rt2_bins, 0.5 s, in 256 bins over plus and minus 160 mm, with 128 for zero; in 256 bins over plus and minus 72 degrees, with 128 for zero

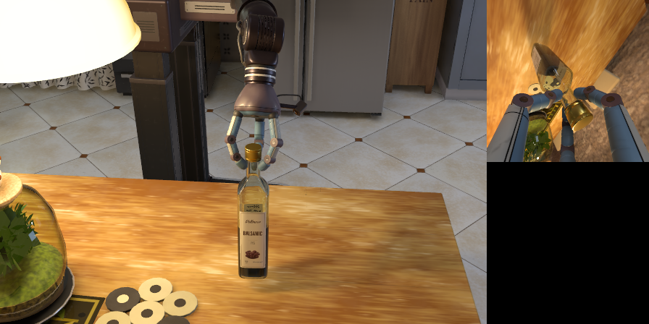R 291 -907 286, 1 -54 -84, 1 -84 54, 22, tips 0 -18 145, 18 9 145, -17 9 145. Camera 474 -1832 867, -18 83 -52, 98 20 -2

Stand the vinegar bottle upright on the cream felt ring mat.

0 64 78 126 131 127 95 242 128 128 128 127 129 127 128 128 128
